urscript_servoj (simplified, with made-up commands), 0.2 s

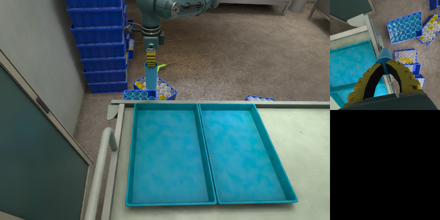R joints -51 -68 73 98 1 -103 51, 171 117 827, 0 1 -100, 0 -100 -1, 8. Torso joints 279. Base. Camera 169 764 1299, -7 -65 -76, -100 5 5
servoj([-0.8871, -1.1859, 1.2792, 1.7166, 0.0094, -1.7988, 0.8886])
rq_move(232)
set_torso([0.279])
set_base([0.000, 0.000, 0.0000])

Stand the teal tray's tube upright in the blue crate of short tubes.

servoj([-0.6809, -1.1879, 1.1126, 1.8991, 0.0032, -1.8186, 0.6820])
rq_move(226)
